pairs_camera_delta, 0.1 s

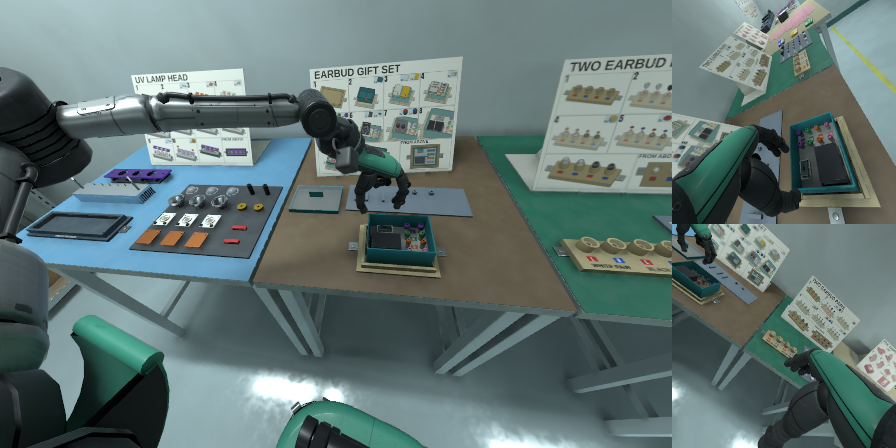R 483 133 78, 8 68 72, 15 -73 67, 96, tips 15 -12 123, 21 106 124, 4 106 125, -13 107 122, -28 104 102. L 91 -40 465, 8 69 72, -97 22 -10, 55, tips 15 -13 124, 24 -82 125, 6 -85 125, -10 -41 66, -22 -39 59. Base. Camera 420, -8 -68 -72

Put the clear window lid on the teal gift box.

R: thumb thumb_x=+0 thumb_y=+0 thumb_z=+0 index index_x=+0 index_y=+0 index_z=+0 middle middle_x=+0 middle_y=+0 middle_z=+0 ring ring_x=+0 ring_y=+0 ring_z=+0 little little_x=+0 little_y=+0 little_z=+0 | L: position x=-19 y=-14 z=+16 rotation rx=-0.7 ry=-6.2 rz=-6.4 grip=-19 thumb thumb_x=+0 thumb_y=-9 thumb_z=+0 index index_x=+0 index_y=+12 index_z=+0 middle middle_x=+0 middle_y=+12 middle_z=+0 ring ring_x=+0 ring_y=+0 ring_z=+0 little little_x=+0 little_y=+0 little_z=-1 | base forward=+0 left=+0 turn_left=+0.0
